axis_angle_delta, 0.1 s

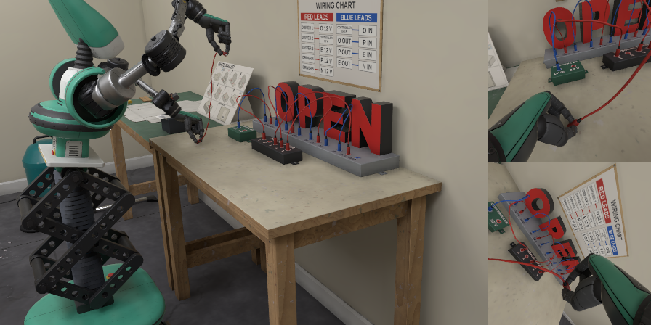R 518 -225 394, 0 -48 -88, 100 4 -2, 1, tips 15 36 123, 16 58 125, 6 45 63, -10 43 56, -22 42 51. L 491 35 23, 2 -44 -90, -99 -10 3, 0, tips 14 -37 124, 16 -58 125, 6 -45 62, -10 -43 56, -22 -42 51. Base. Camera -229 -1888 578, 41 86 -31, 89 -45 -6

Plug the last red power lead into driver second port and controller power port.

right position: 0.0 0.0 0.4; rotation: -0.10 -0.92 -0.37 0.2; gripper: 0.0; thumb: 0.2 1.2 -0.4; index: 0.2 -1.2 -0.4; middle: 0.0 0.0 0.0; ring: 0.0 0.0 0.0; little: 0.1 0.0 0.1
left position: 0.0 -0.1 -0.1; gripper: 0.1; thumb: 0.2 -1.4 -0.5; index: 0.3 1.3 -0.5; middle: 0.0 0.0 0.0; ring: 0.0 0.1 0.0; little: 0.0 0.0 0.0
base: 0.0 0.0 0.0
